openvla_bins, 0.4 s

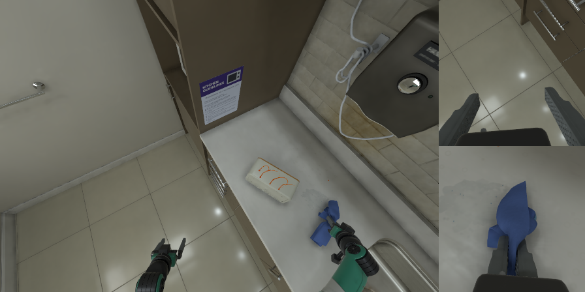R 493 326 721, 29 -6 96, 85 48 -23, 8. L -200 416 714, -1 5 100, 100 -2 1, 80. Base. Camera 840, 0 -44 -90

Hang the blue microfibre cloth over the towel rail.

97 87 72 174 140 97 13 128 128 128 128 128 128 255 128 128 128
